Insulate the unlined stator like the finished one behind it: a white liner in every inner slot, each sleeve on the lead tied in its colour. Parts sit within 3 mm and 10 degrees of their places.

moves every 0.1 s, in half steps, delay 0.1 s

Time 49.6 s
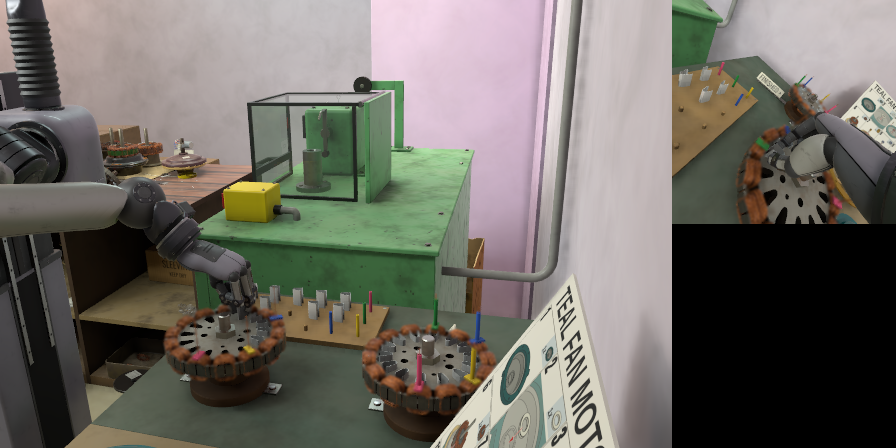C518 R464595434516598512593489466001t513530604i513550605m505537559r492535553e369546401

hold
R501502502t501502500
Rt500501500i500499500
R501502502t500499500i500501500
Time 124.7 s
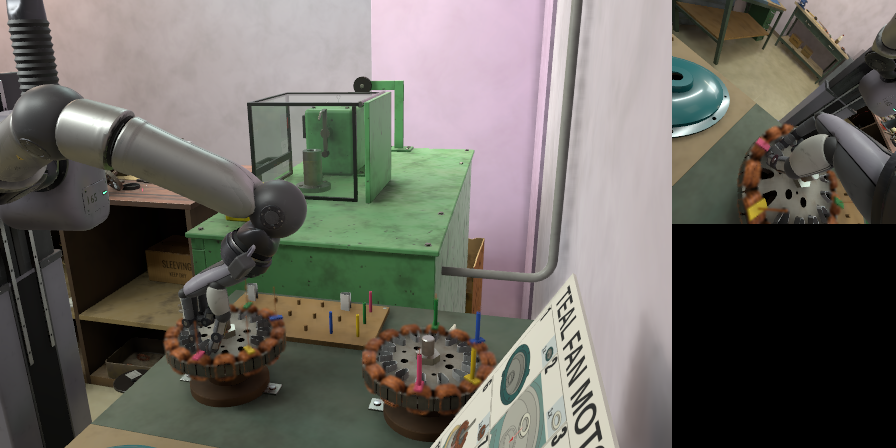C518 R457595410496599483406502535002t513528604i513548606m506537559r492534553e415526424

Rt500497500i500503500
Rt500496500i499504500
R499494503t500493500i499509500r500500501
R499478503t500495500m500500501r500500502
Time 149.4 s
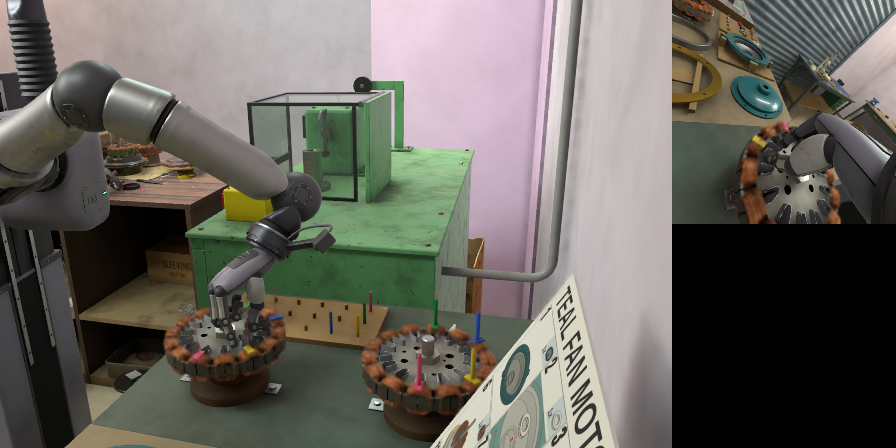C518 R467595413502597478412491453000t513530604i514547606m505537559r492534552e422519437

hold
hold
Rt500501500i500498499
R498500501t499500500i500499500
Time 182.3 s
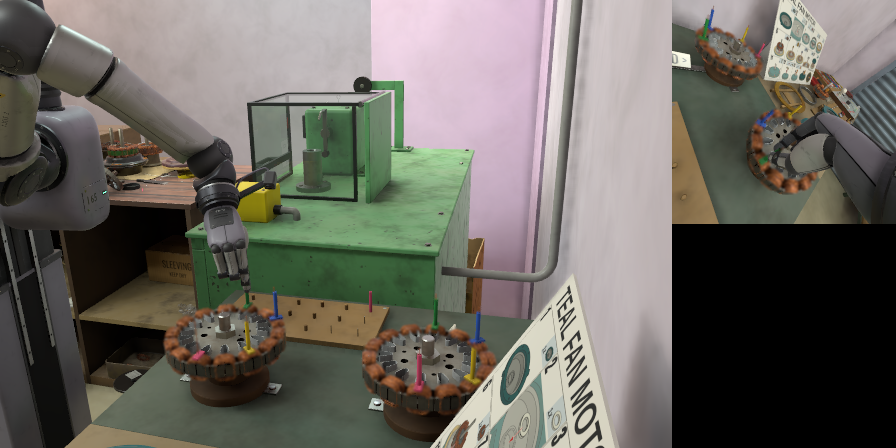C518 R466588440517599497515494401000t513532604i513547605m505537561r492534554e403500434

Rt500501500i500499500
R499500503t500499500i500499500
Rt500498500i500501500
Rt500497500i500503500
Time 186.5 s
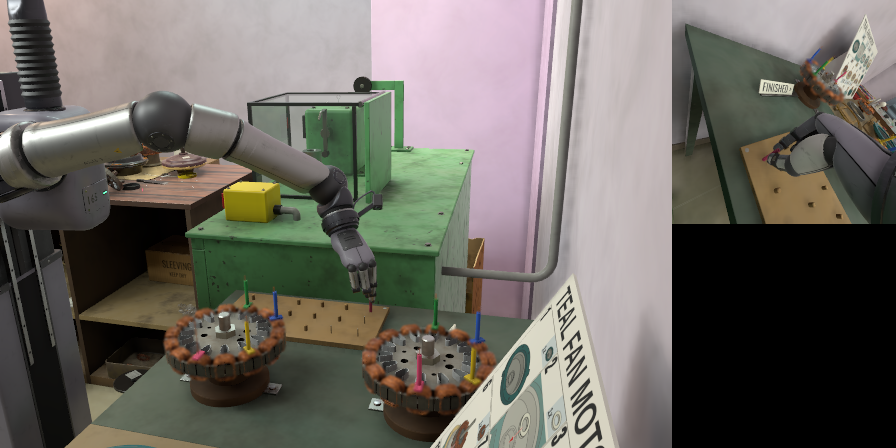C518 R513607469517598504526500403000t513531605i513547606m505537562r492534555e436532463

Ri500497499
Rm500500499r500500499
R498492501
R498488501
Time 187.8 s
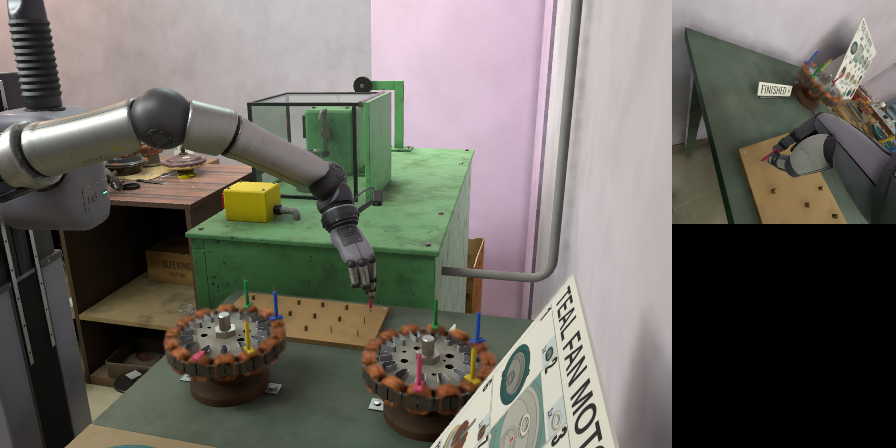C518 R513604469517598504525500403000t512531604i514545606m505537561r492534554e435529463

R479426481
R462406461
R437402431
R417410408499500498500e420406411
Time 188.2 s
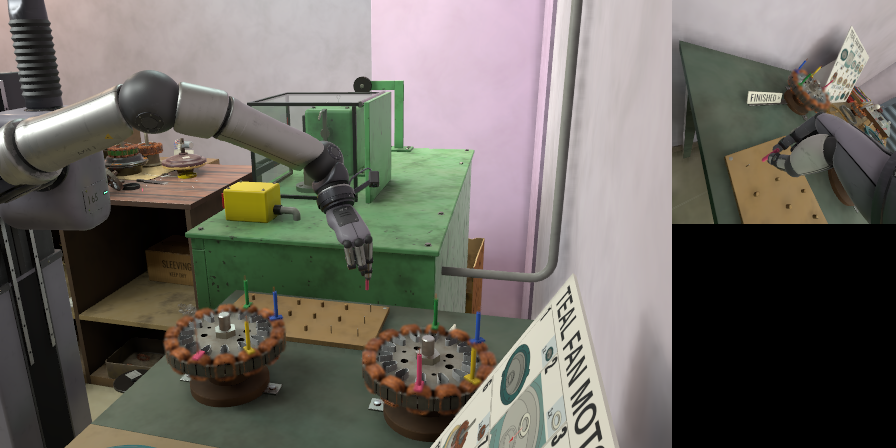C518 R509592465517598504526499403000t512531604i514545606m505537561r492534554e430518455

R401428391e405414403
R394440386
R392446382500500500500
R391448381
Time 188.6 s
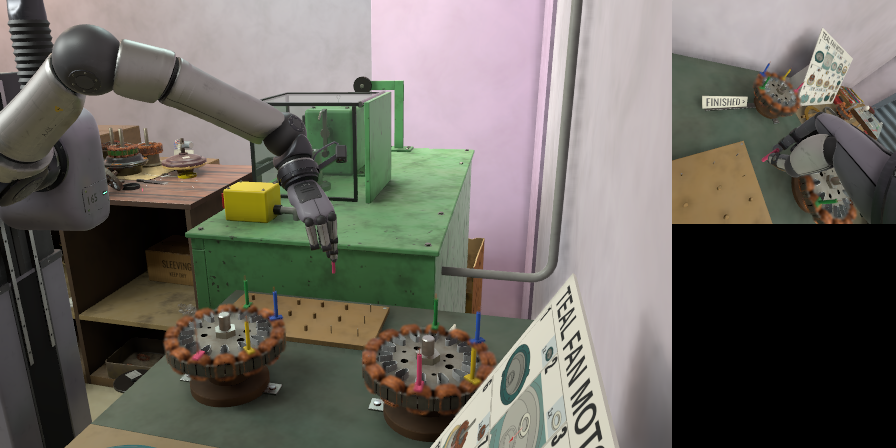C518 R493579447518598504526499403000t512531604i514545606m505537561r492534554e412505438

R391448381499500498500
R392448382
R393450384497500499500
R398454389
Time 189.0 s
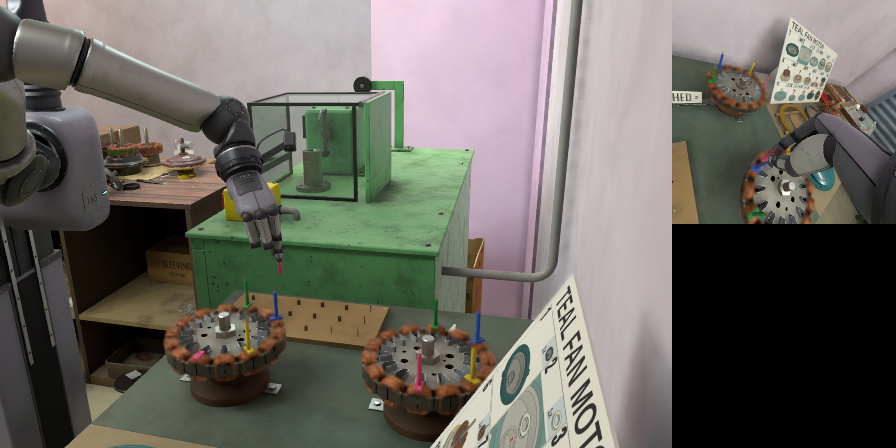C518 R477571428520598504526499403000t512531604i514545606m505537561r492534554e395502426

R413472405e383588408
R428488422498500501500e413652396
R443508437e438684406
R458528450e462662439
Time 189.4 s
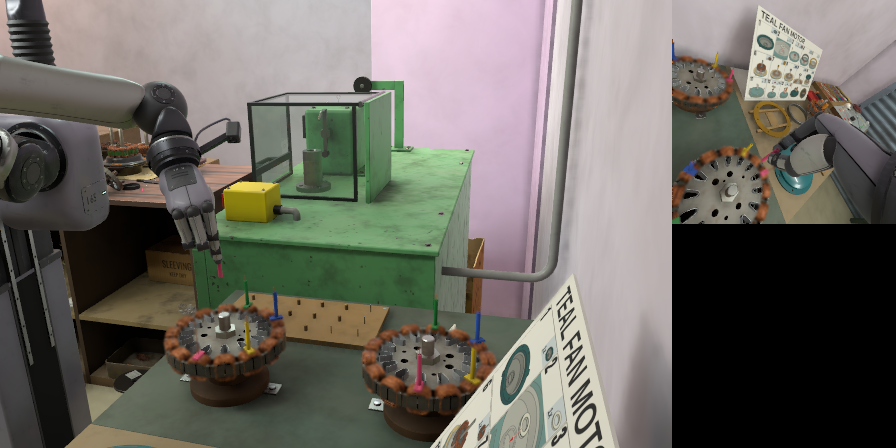C518 R461566412520598503527498404000t512531604i514545606m505537561r492534554e374515410

R472542467e476620467
R486540487e490572485
R494530496
R498518501
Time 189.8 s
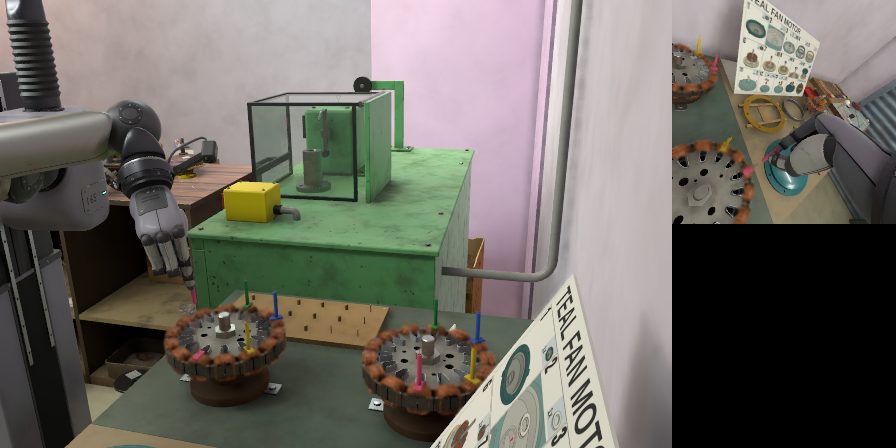C518 R455571404520598503526498404000t512531604i514545606m505537561r492534554e369538402

R498510501
R501504502
hold
hold
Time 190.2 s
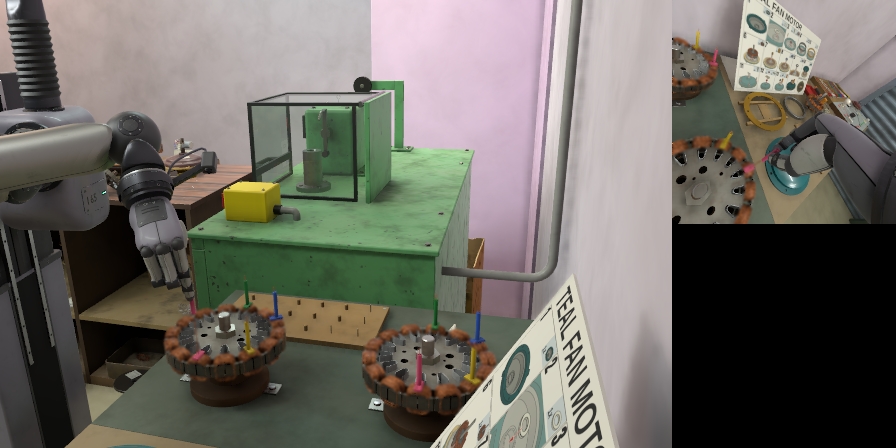C518 R455574404520598503526497403000t512531604i514545606m505537561r492534554e368540401

hold
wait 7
R502502504496500500500
R502506504491500500500
R502508504e504504500
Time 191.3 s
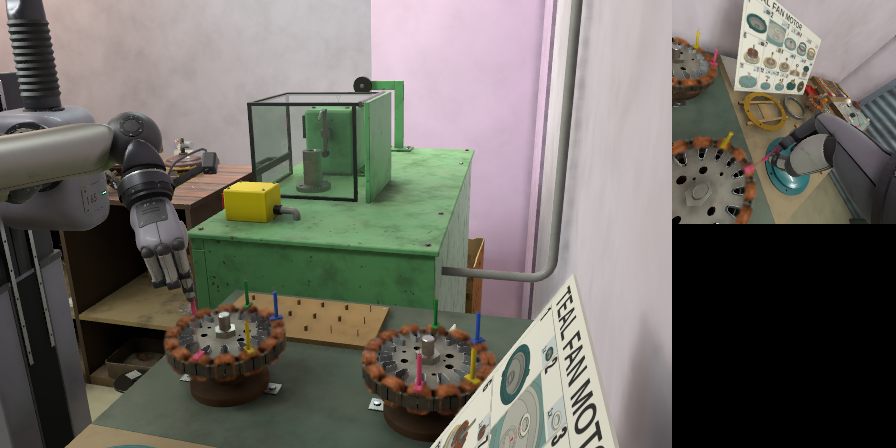C518 R455574404520598502526497403000t512531604i514545606m505537561r492534554e369540401

R501508502e504516498
R500508500e499514498
R498506501e499514498
R499506503
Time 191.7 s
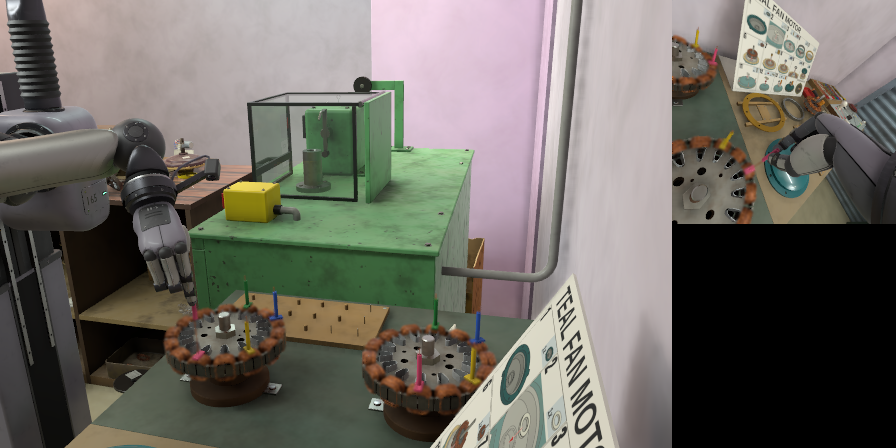C518 R455576404519598499526494404000t512531604i514545606m505537561r492534554e369541401

R499506503
R501506502
hold
hold
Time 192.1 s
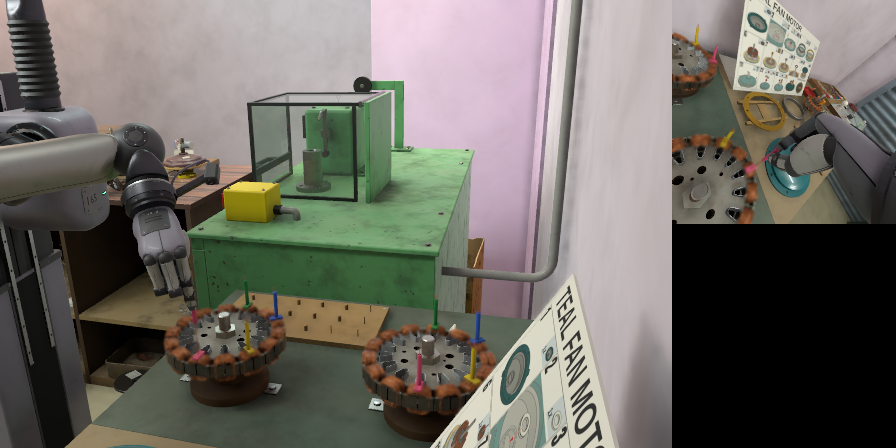C518 R455577404520598499526494404000t512531604i514545606m505537561r492534554e369542401

hold
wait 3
R499502503
R499506503
R499512503
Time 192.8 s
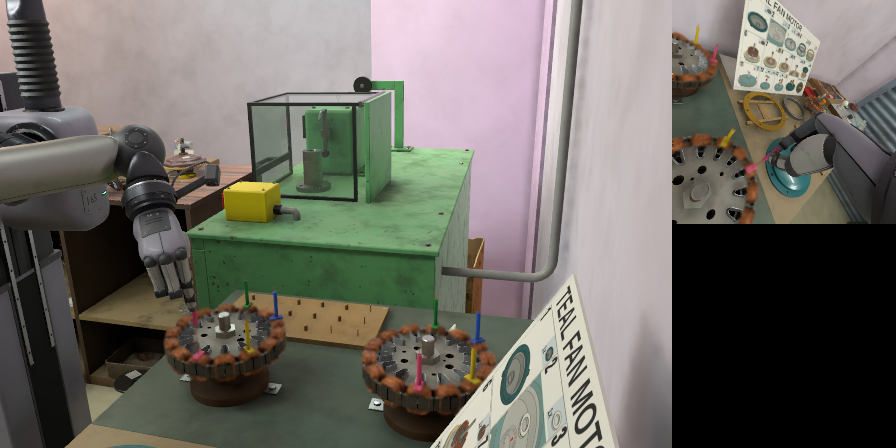C518 R455578404520598499526494404000t512531604i514545606m505537561r492534554e369542401

R501514502
R501514502
R501512502
R499512503499502498500
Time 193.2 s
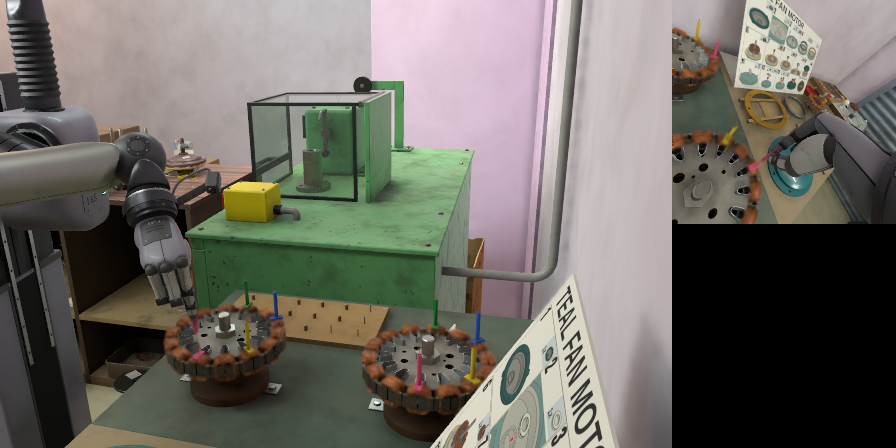C518 R455580404519598499526494404000t512531604i514545606m505537561r492534554e369542401

R499512503
R499514503
R501514502
R501514502
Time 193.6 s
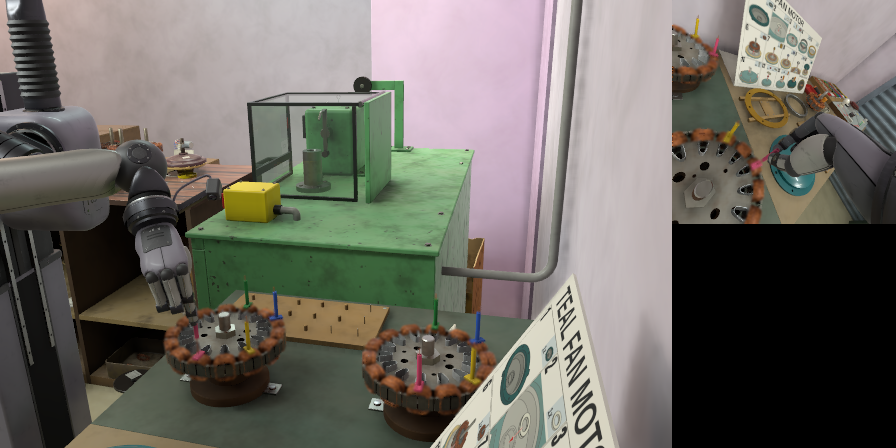C518 R455582404520598499525493403000t512531604i514545606m505537561r492534554e369543401

R501514502
R501512502
R499512503
R499512503
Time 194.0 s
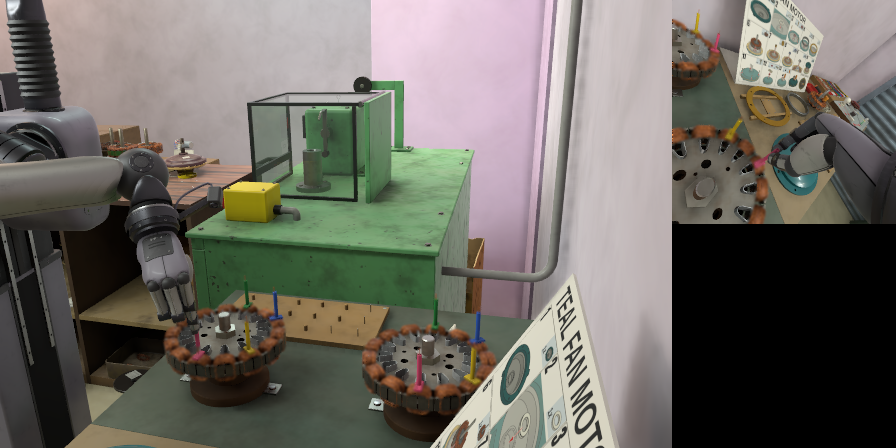C518 R455585404520598498525493403000t512531604i514545606m505537561r492534554e369543401

R499514503
R501510502
R501506502
hold
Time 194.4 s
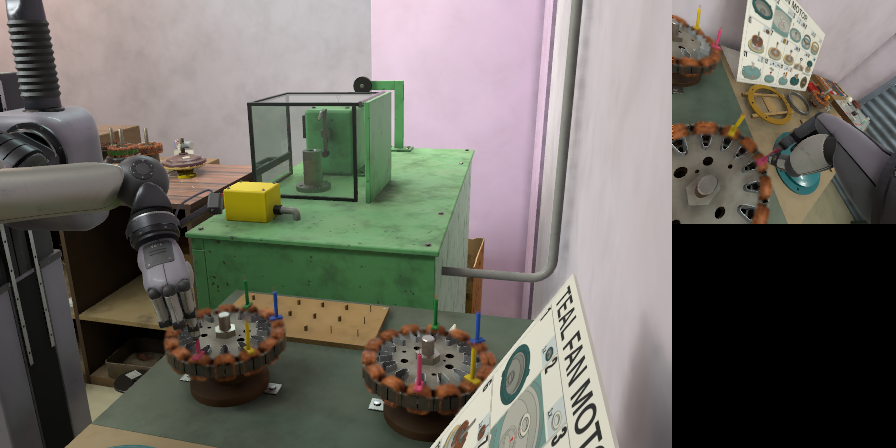C518 R455587404520598499525493403000t512531604i514545606m505537561r492534554e369544401

hold
hold
Rt500501500i500499500
R499500503t499500500i500499500
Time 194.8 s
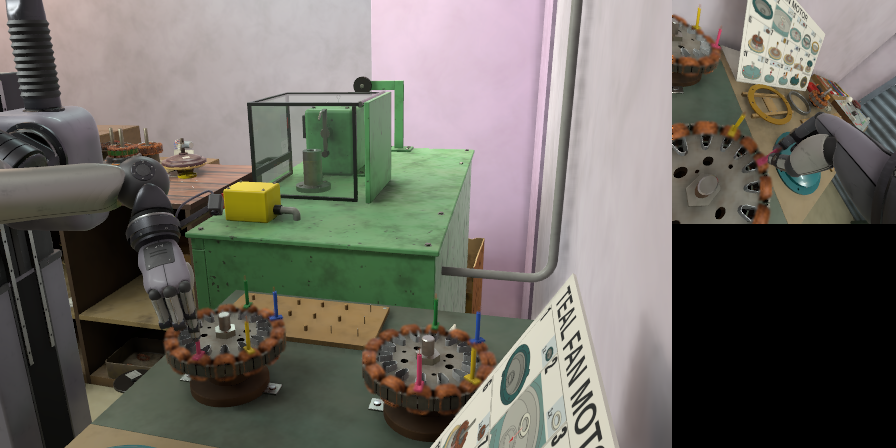C518 R455587404520598499525493403000t512531604i514546606m505537561r492534554e369544401

Rt500498500i500501500
Rt500497500i500503500
Rt500496500i499505500
R501496502t501492500i499512499
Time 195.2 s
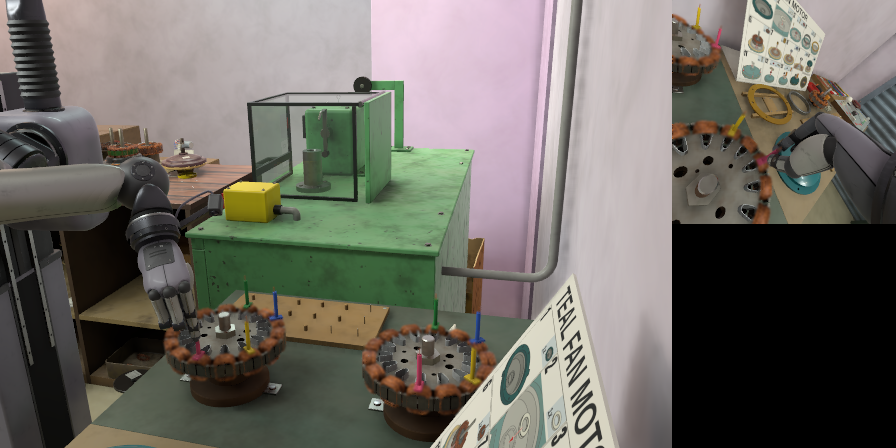C518 R455588404520598499525493403000t512529604i514545606m505537561r492534554e369544401

R499480503t500491500i498520499m500500501r500500501
R497460508t500494500i499514499
R483442536501500502500t500497500i500505499
R467436567504498503500
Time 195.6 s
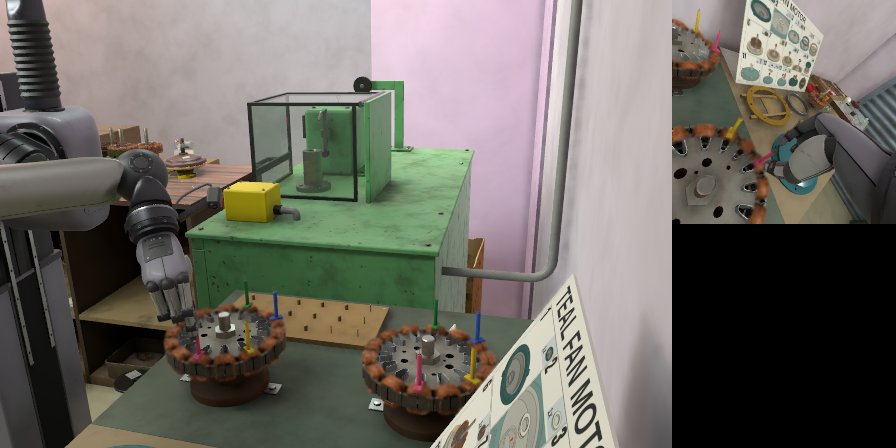C518 R454582406520598499525494403016t512521605i512561606m505537562r492534555e369543401

R455442591506500504500
R451452597509500504500e505482502
R454464589e511480503
R462472576505500504500e513478503
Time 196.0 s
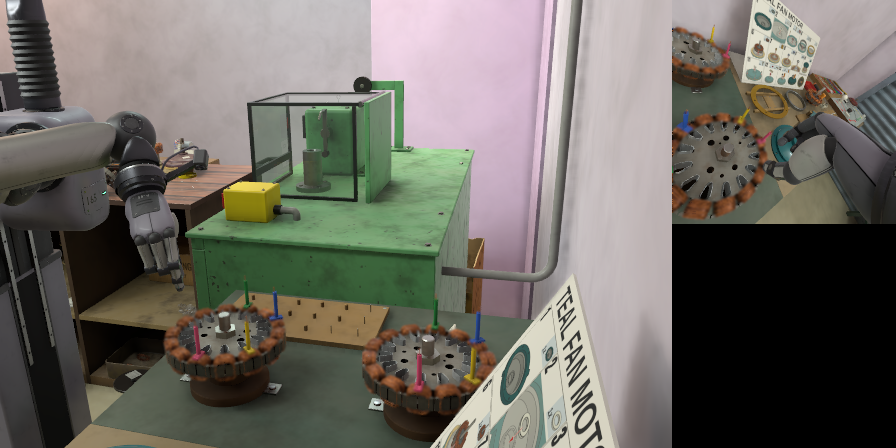C518 R448574419519598502525497403016t512520605i513559605m505537562r492534555e369541401

R472480555504500503500
R483486538
R489492522
R495496512
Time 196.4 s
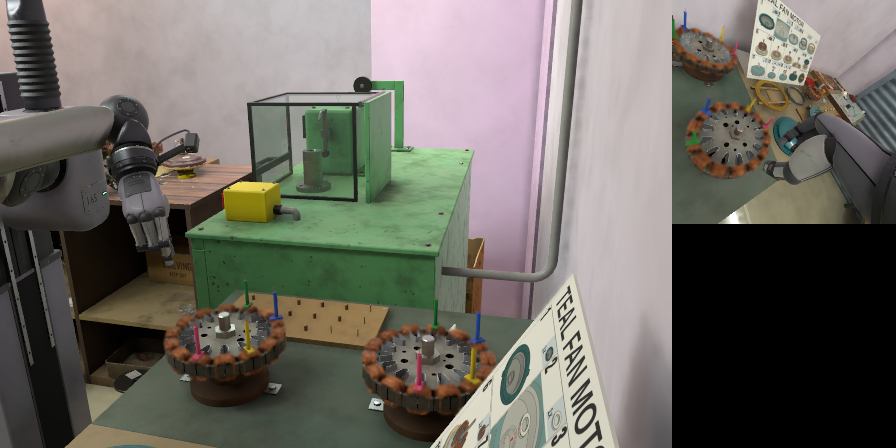C518 R443571428517598504525500403016t512520605i513559605m505537562r492534555e371538402

hold
R500498504
hold
hold
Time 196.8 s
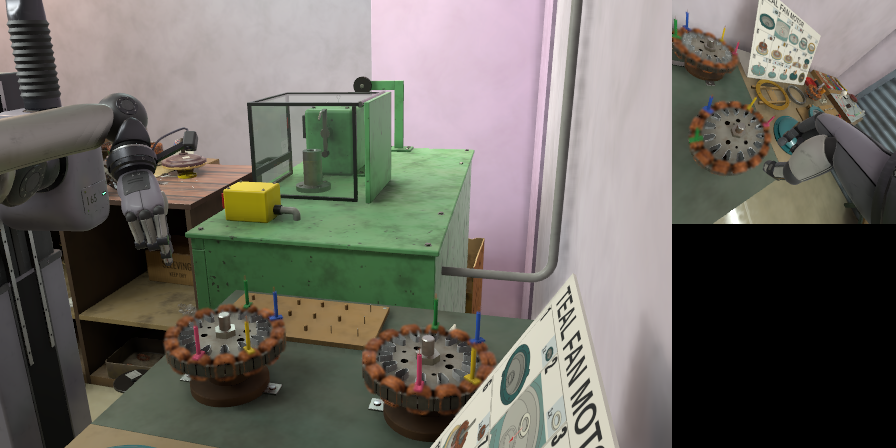C518 R442571429517598504525500403016t512520605i513559605m505537562r492534555e371537402

hold
hold
hold
hold
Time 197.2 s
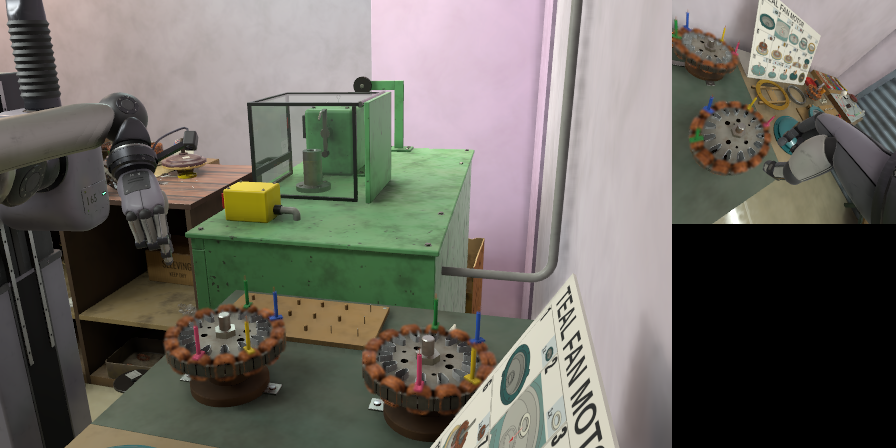C518 R442571429517598504525500403016t512520605i513559605m505537562r492534555e371537402

hold
hold
hold
hold
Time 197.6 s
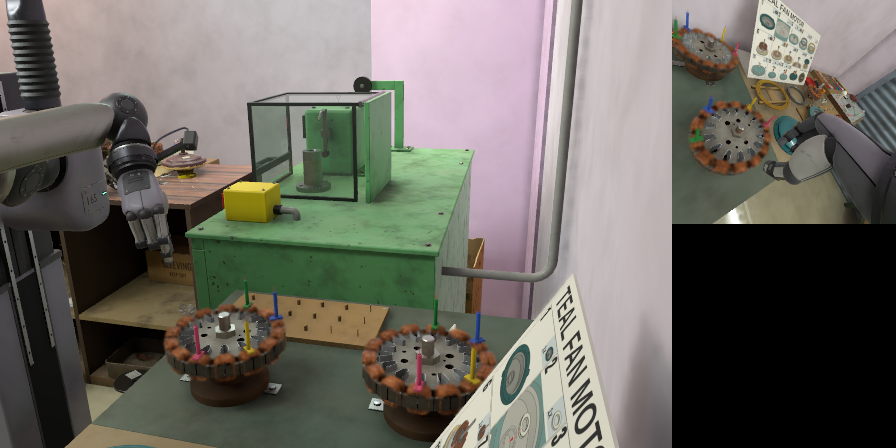C518 R442571429517598504525500403016t512520605i513559605m505537562r492534555e371537402

done
